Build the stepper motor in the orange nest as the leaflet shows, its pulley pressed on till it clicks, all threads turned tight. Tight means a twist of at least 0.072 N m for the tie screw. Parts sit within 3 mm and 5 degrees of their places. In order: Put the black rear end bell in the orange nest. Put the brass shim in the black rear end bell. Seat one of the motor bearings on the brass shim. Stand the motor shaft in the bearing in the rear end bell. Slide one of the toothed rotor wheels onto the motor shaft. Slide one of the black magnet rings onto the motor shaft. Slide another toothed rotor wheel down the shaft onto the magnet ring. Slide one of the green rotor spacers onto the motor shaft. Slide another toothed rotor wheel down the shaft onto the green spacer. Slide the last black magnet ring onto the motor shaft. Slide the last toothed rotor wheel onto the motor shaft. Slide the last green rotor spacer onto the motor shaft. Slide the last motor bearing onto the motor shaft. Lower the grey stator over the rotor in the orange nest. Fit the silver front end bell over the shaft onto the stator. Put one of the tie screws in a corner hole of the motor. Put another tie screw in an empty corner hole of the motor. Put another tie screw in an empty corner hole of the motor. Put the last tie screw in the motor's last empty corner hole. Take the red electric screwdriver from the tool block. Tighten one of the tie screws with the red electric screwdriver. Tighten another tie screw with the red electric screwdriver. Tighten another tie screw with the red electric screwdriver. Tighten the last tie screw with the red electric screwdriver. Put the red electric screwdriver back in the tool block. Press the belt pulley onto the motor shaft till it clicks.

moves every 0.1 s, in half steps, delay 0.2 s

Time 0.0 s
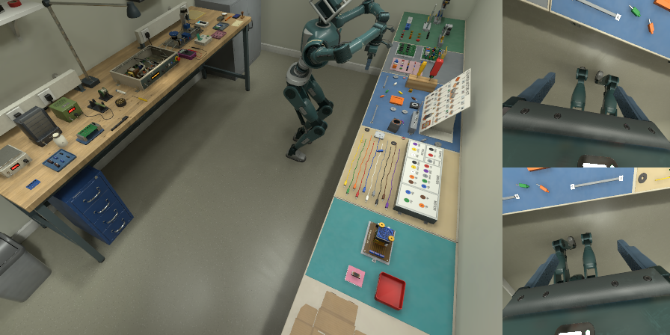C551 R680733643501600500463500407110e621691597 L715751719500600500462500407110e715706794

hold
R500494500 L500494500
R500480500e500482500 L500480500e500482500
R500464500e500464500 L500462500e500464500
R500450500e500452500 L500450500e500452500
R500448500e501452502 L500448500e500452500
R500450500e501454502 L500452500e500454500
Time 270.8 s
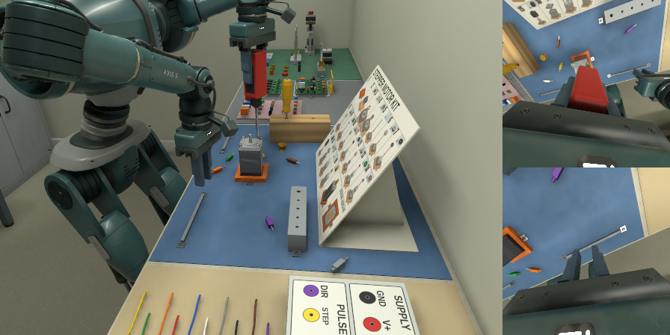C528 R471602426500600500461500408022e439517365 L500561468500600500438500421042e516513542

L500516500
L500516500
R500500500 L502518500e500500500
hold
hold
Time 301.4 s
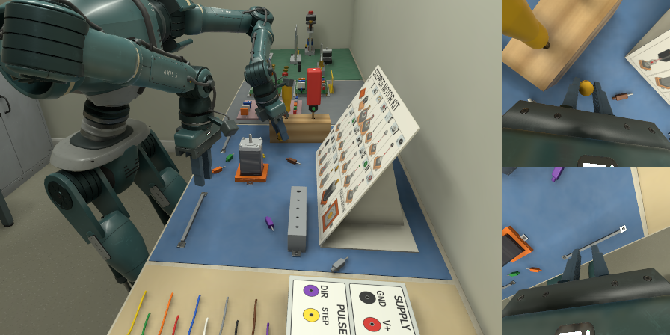C528 R471602426500600500461500408022e439517365 L519618511532594513538500407024e505543576

L443422409500520500500
L441426407500520500500
L441428405500518502500
L445442411500518502500
L452466420500516500500e519466399
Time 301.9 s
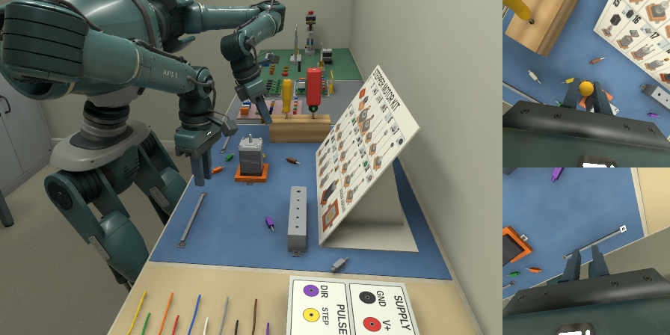C528 R471602426500600500461499408022e439517365 L506594490534594508522500402024e514537558

L465494444500512500500e508468425
L483516473e502486460
L496522494
hold
L500504500
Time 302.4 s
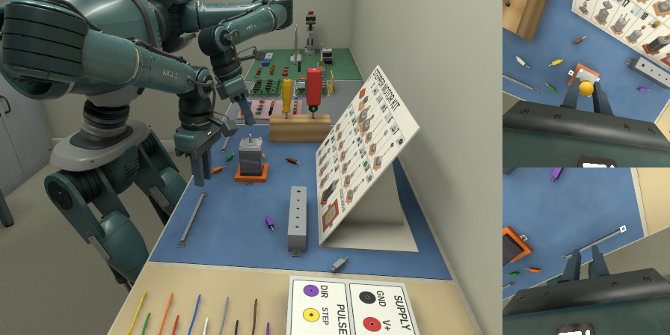C528 R471602426500600500461500408022e439517365 L497590475534594505512501401024e518531536

hold
hold
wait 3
L500514498
L500526494
L498530494
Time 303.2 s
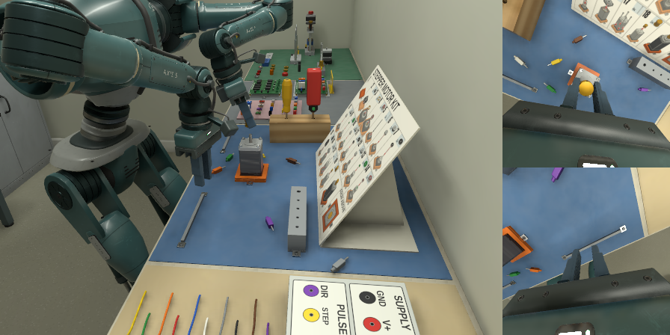C528 R471602426500600500461500408022e439517365 L497591475534594505513500401024e518532536

L500524496
L498522500
L500522500
L500522500
L500518500
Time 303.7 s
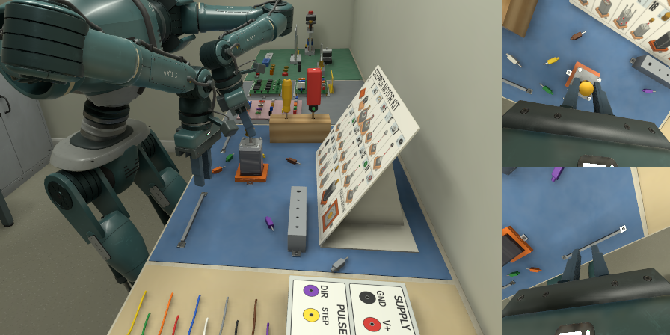C528 R471602426500600500461500408022e439517365 L496597474534594505513500401024e518536534

L498512500
hold
hold
hold
L502500500500500500500
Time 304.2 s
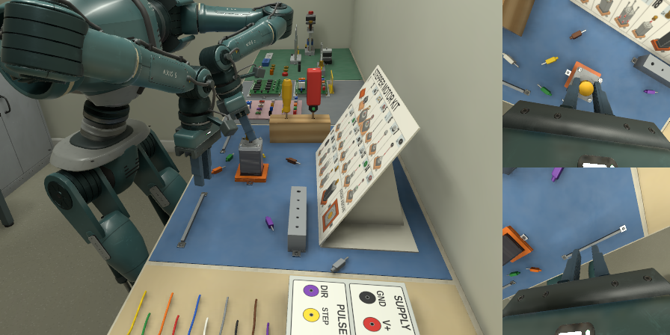C528 R471602426500600500461500408022e439517365 L496599474535594504513500401024e518537534

hold
hold
hold
L500502500500500500510
hold
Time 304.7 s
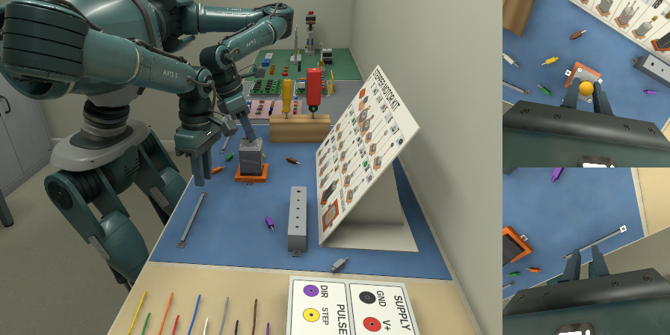C528 R471602426500600500461500408022e439517365 L497599474535594505513500401024e518537534

hold
hold
hold
L500492500
L498484500500500502500
L498480500497500516500
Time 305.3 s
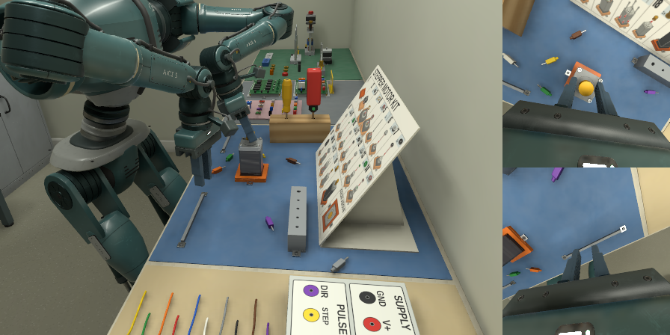C528 R471602426500600500461500408022e439517365 L496600474535594505513500401034e518537534

L496482500494500536500
L496486500494500546500
L496492500494500546500
L496498498496500532500
L498500498497500514500
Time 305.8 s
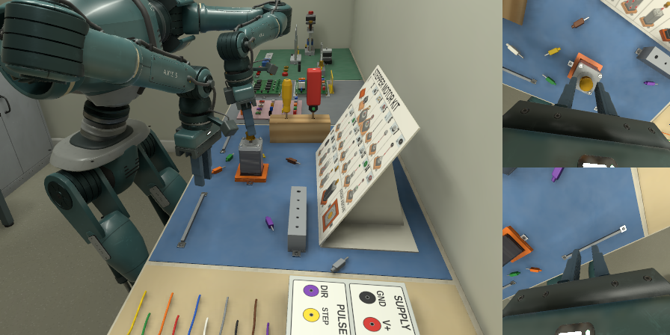C528 R471602426500600500461500408022e439517365 L496596474514599502513500401034e518537542

hold
hold
L500500500500500500473
hold
hold
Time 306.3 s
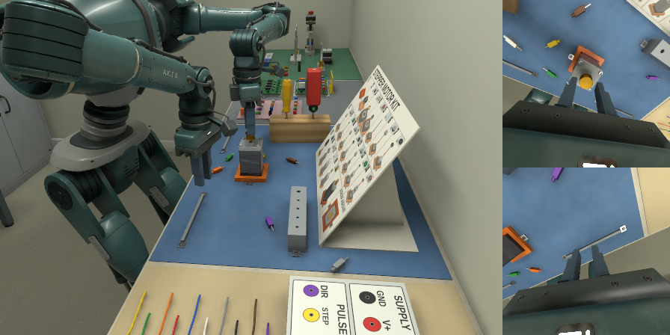C528 R471602426500600500461500408022e439517365 L495595474500600500513500401034e517538546

hold
hold
hold
hold
L500504500
L500512500
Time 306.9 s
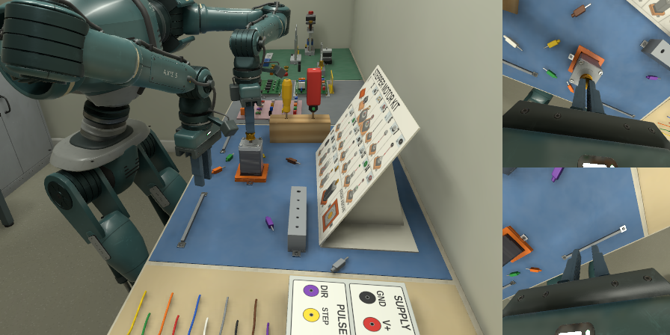C528 R471602426500600500461500408022e439517365 L495595474500600500513500401005e517538546

L500518500
L500520502
L500526502
L500532502
L500534502
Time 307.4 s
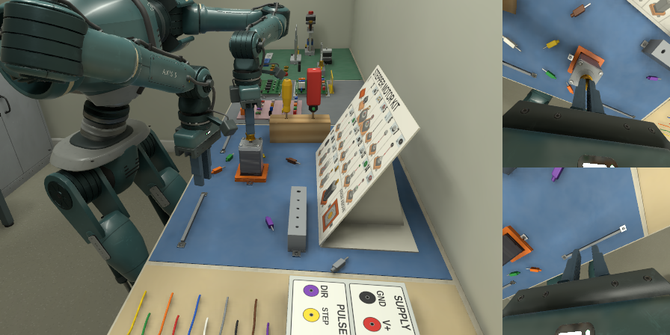C528 R471602426500600500461500408022e439517365 L495596474500600500512499401005e517539546

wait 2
L500524502
L500514502
L500506502
L500498500
L500496500
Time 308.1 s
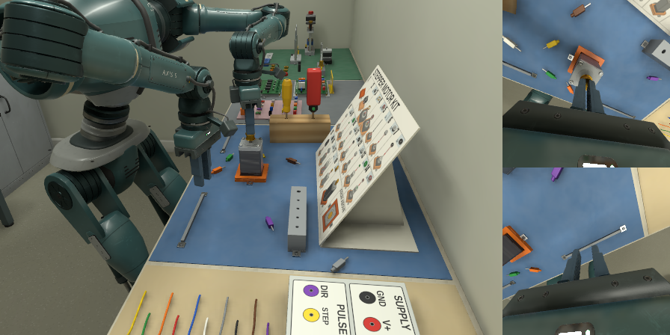C528 R471602426500600500461500408022e439517365 L495596474500600500512500401005e517539546

L500496500
hold
hold
L500500500500500500533
hold
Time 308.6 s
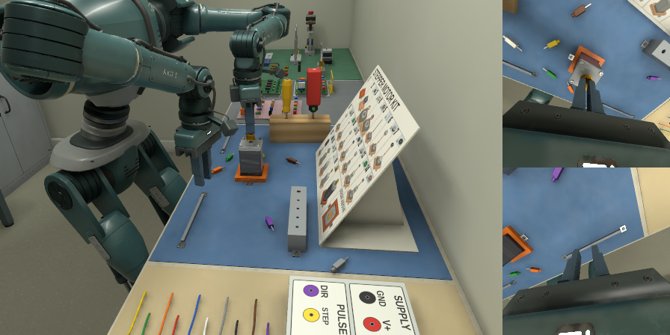C528 R471602426500600500461500408022e439517365 L495596474500600500513500401005e517539546

hold
hold
hold
hold
hold
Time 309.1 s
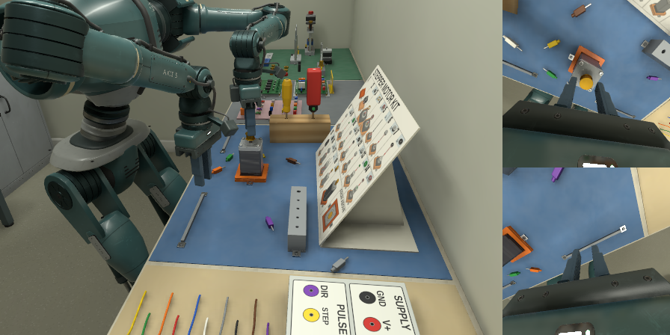C528 R471602426500600500461500408022e439517365 L495596474500600500513500401038e517539546

L500508500
L500514500
L500518500e500500498
L500518500
L500512500
hold
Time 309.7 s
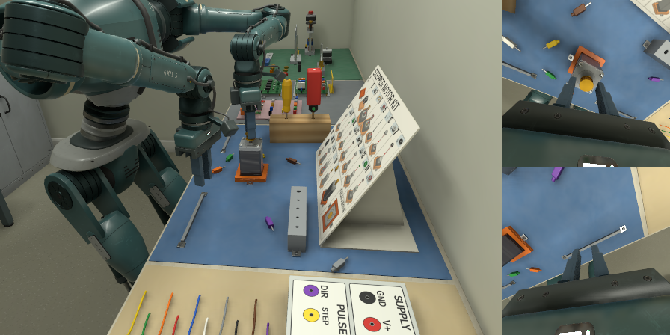C528 R471602426500600500461500408022e439517365 L495598474500600500513500401038e517539546

hold
hold
L500500500500500500462
hold
hold
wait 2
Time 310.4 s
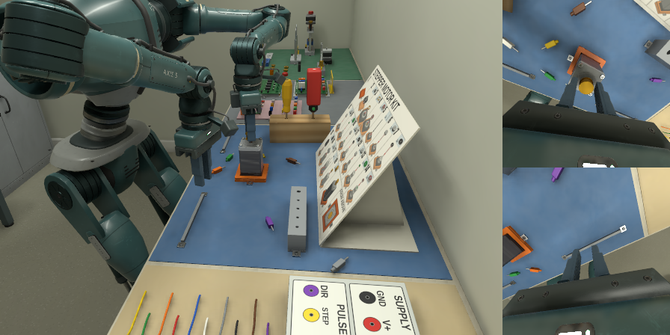C528 R471602426500600500461500408022e439517365 L495600474500600500513500401032e517540546

hold
hold
L500496500
hold
hold
L500496500
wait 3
L500498500500500500536
hold
hold
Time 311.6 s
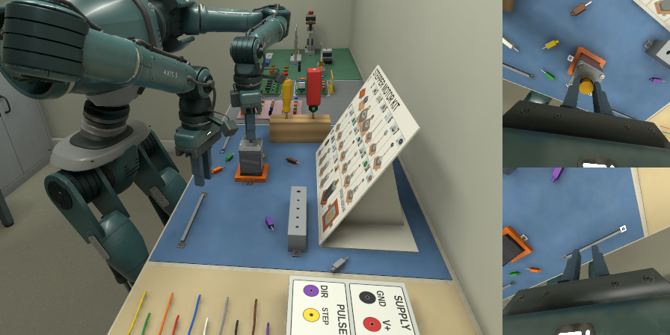C528 R471602426500600500461500408022e439517365 L495599474500600500513500401024e517539546

hold
hold
hold
L500492500
L500476500
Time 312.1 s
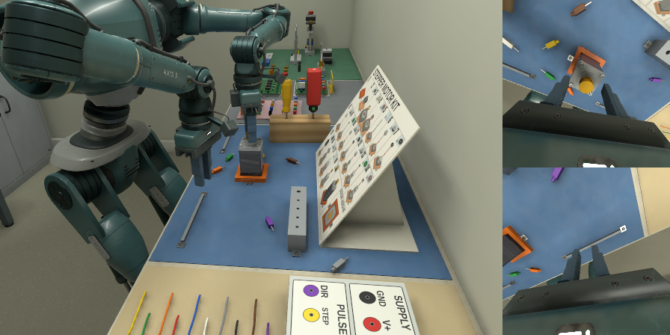C528 R471602426500600500461500408022e439517365 L495599474500600500513500401060e517539546

L505456512
L516440537
L527440565
L537454588
L534472584
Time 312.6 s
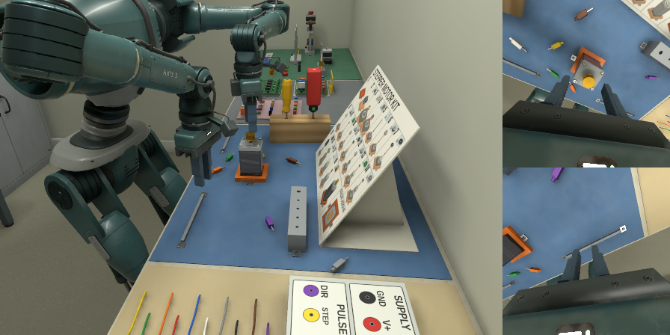C528 R471602426500600500461500408022e439517365 L496591477500600500512500401060e517535550

L527482563
L516490535
hold
hold
hold
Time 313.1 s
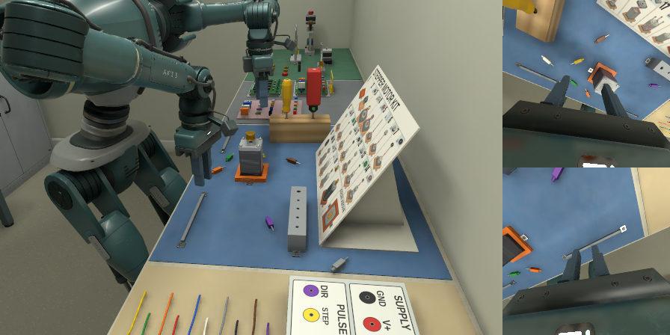C528 R471602426500600500461500408022e439517365 L504583494500600500512500401060e510532570

hold
hold
hold
hold
hold
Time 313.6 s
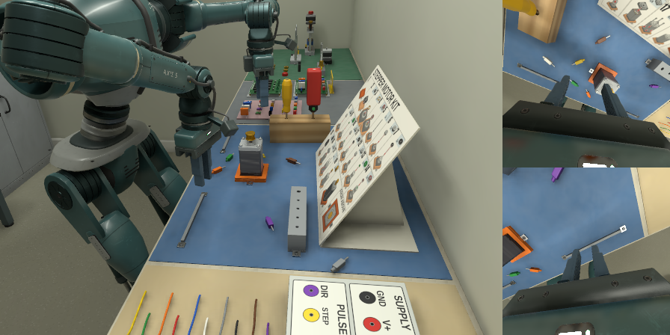C528 R471602426500600500461500408022e439517365 L504583495500600500512500401060e510532570

hold
hold
hold
hold
hold
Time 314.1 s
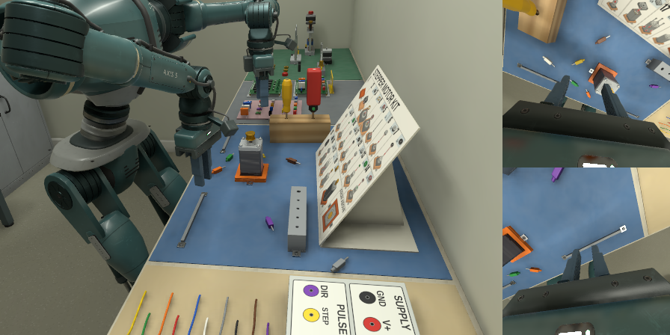C528 R471602426500600500461500408022e439517365 L504583495500600500513500401060e510532570

done
